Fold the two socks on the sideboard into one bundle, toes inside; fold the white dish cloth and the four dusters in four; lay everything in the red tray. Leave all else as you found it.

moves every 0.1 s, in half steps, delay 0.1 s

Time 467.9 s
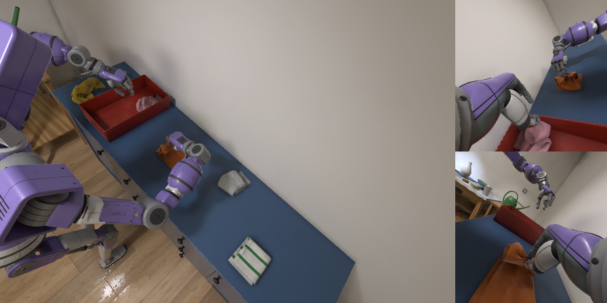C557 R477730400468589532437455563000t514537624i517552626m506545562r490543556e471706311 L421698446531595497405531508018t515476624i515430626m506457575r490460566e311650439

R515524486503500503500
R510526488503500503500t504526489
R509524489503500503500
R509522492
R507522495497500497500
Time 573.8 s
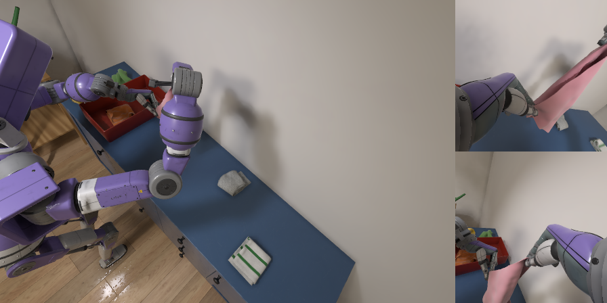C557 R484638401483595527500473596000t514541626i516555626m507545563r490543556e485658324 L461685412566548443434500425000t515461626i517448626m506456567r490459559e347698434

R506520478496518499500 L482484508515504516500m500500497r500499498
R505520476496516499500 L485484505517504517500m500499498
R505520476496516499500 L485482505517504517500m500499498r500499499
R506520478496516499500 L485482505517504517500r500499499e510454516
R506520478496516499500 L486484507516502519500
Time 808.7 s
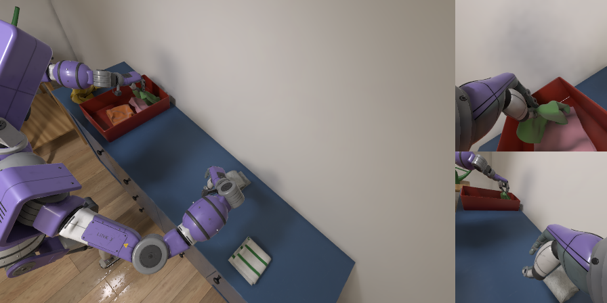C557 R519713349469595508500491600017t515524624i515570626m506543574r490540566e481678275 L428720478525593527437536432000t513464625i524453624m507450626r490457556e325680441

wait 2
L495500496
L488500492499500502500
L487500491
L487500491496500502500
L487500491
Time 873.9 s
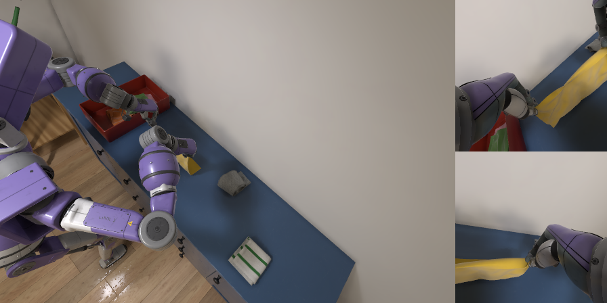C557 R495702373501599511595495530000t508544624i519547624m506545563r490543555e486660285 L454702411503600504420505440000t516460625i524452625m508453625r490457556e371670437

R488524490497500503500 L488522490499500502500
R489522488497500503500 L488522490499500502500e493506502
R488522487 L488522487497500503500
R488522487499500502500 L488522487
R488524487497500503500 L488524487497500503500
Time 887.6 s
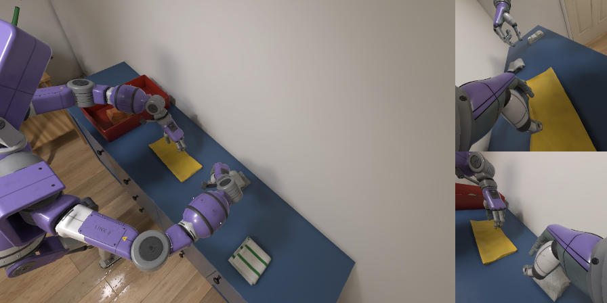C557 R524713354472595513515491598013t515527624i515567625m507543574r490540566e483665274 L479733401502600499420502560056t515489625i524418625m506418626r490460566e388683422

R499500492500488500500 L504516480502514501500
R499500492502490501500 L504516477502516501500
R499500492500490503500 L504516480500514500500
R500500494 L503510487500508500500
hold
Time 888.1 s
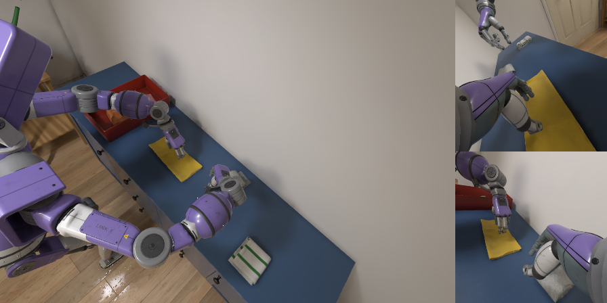C557 R523713352470595510506491599013t515527624i515567625m507543574r490540566e483665276 L480738396501600499428501569056t515489625i524418625m506418626r490460566e391685418

hold
hold
L500516500500502500500
L500532500500504500500
L500532500
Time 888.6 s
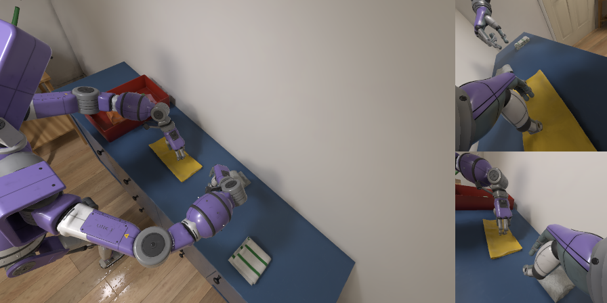C557 R523713352470595510505491599013t515527624i515567625m507543574r490540566e483665276 L480740396501600500429501571056t515489625i524418625m506418626r490460566e392685417

L500522503
L500514500
L500510500
L500508500e502498501
L500506500
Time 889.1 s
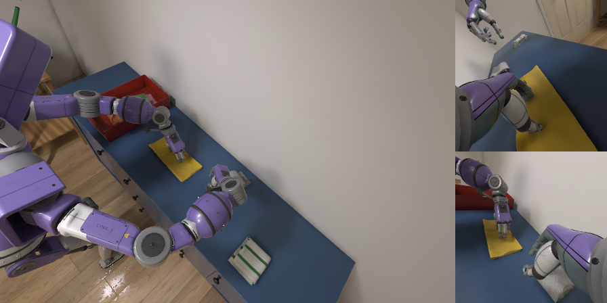C557 R523713352470595510505491599013t515527624i515567625m507543574r490540566e483665276 L480745396501600499430501571056t515489625i524418625m506418626r490460566e392688415

L500506500
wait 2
Lt500497500i500503500m500503500
Lt500495500i500505500m500505500
Li500505500m500505500
Li500505500m500505500
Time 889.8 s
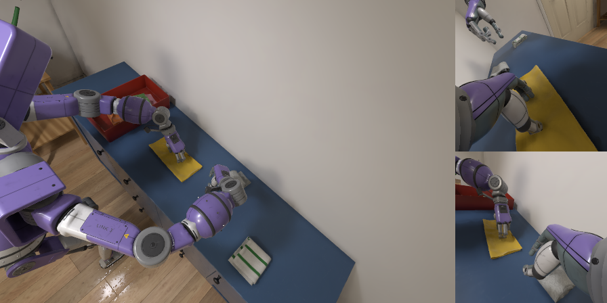C557 R523713352470595510505491599013t515527624i515567625m507543574r490540566e483665276 L480745396501600500430501571054t515489625i524420625m506420625r490460566e393687415

Lt500495500i500505500m500505500
Li500505500m500505500
Lt500495500i500504500m500505500
Lt500495500i500504500m500505500
Lt500495500i500504500m500505500
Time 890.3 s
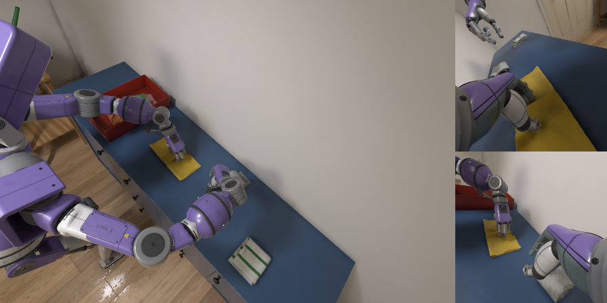C557 R523713352470595510505491599013t515527624i515567625m507543574r490540566e483665276 L480745396501600500430501571042t515485625i524428625m506428625r490460566e393687415

Lt500494500i500504500m500505500
Lt500494500i500504500m500505500
Lt500494500i500504500m500505500
Lt501493500i500504500m500505500
Lt501493500i500504500m500505500
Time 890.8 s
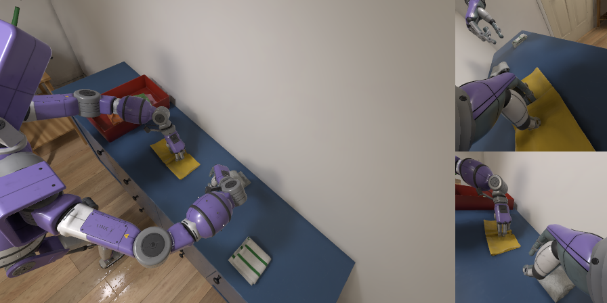C557 R523713352470595510505491599013t515527624i515567625m507543574r490540566e483665276 L480745396501600500430501571032t514481625i524434625m506435625r490460566e393687415

Lt501493500i500504500m500505500
Lt500493499i500504500m500506499
Lt500492499i500504500m500506499
Li500505500m500505500
Lt501494500i500505500m500505500
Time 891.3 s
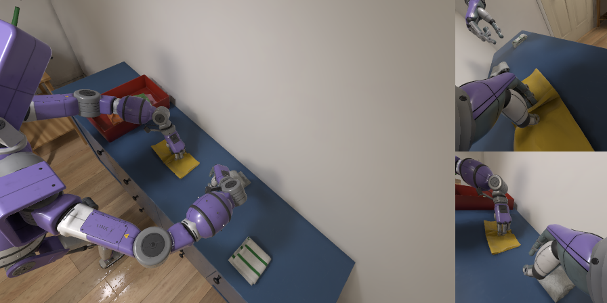C557 R523713352470595510505491599013t515527624i515567625m507543574r490540566e483665276 L480745396501600500430501571017t514473624i524439625m506443625r490460566e393687415

Lt501495500i500505500m500505500
Lt501495500i500505500m500505500
Lt500495500i500505500m500505500
Lt500494500i500506500m500505500
Lt500494500i500506499
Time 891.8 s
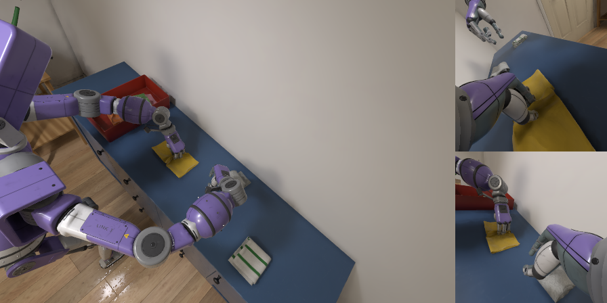C557 R523713352470595510505491599013t515527624i515567625m507543574r490540566e483665276 L481745396501600500430501571004t515467625i524447626m507450626r490460566e393687415

Lt500496499i500504499m500502499
Lt501490498i499504499m499505498r500500499
Lt501486496i498506498m499508497r500500497
Lt501485496
Lm499508496r500500497
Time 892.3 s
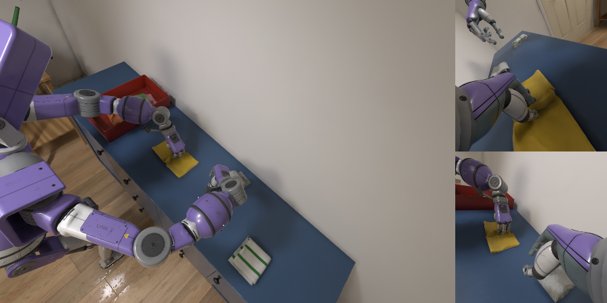C557 R523713352470595510505491599013t515527624i515567625m507543574r490540566e483665276 L481745396501600500430501571001t515466625i524450626m507450627r490459565e393687415

Lt501484495i498506498r500500497
hold
Lr500499497
Lr500499497
L499506502t502482494i498507497m498509495
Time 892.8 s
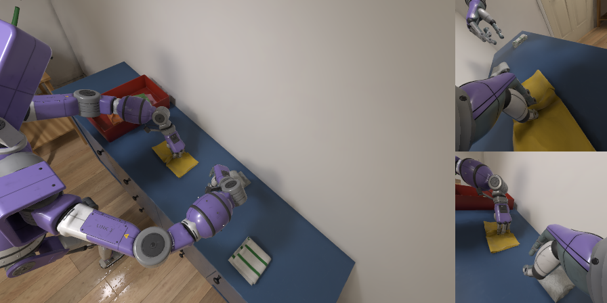C557 R523713352470595510505491599013t515527624i515567625m507543574r490540566e483665276 L481745396501600500430501571001t515466625i524451625m507451626r490459560e393687415

L499502502t502479493i497508497m498510495r500499497
L499500502i497509497
L499496502t502479493r500499498
L500492500r500499499
L500484500
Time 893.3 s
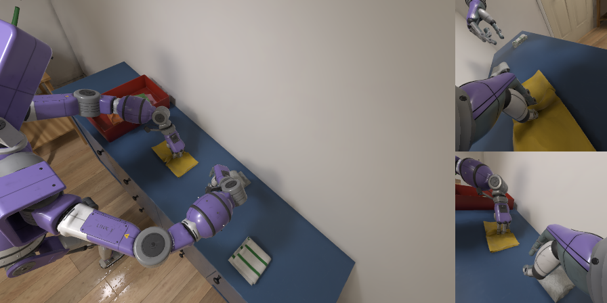C557 R523713352470595510505491599013t515527624i515567625m507543574r490540566e483665276 L480745396501600500430501571000t514466625i524451625m505451627r490458556e392687416

L500478500m500511494
L500476500
L500476500
L499476502
L499474502
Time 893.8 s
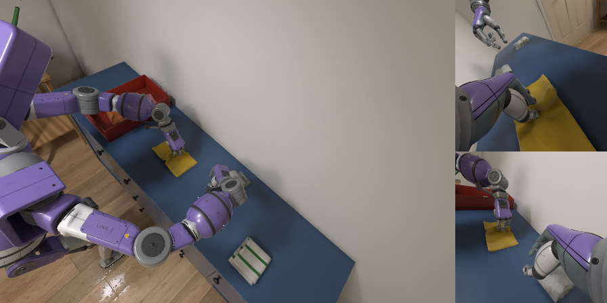C557 R523713352470595510505491599013t515527624i515567625m507543574r490540566e483665276 L480739396501600500430501571000t514466625i524451625m506451627r490457556e392685417

L500468500
L501464498
L500464497
L500462500
L499462502e502476510
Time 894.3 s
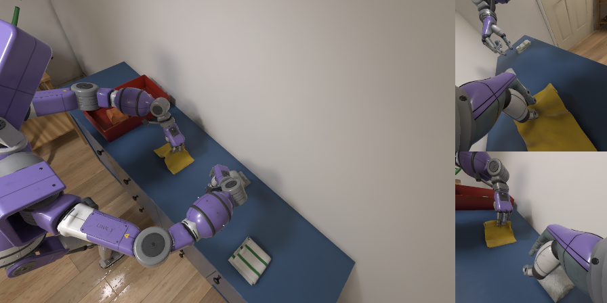C557 R523713352470595510505491599013t515527624i515567625m507543574r490540566e483665276 L480730396501600500430501571000t515466625i524451625m506451627r490457556e392681419

L500462500e501474508
L500462500
L500462500
L500462500
L500460500
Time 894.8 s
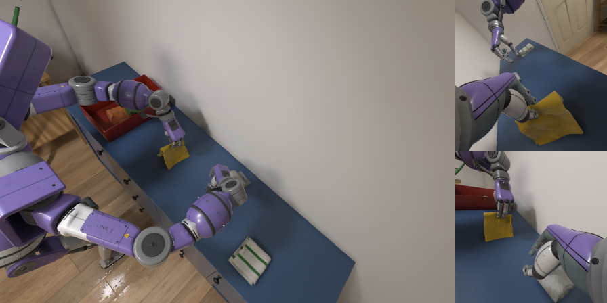C557 R523713352470595510505491599013t515527624i515567625m507543574r490540566e483665276 L480720396501600500430501571000t514466625i524451625m506451627r490457556e392675421

L500462500
L500466500
L500478497
hold
L500500500
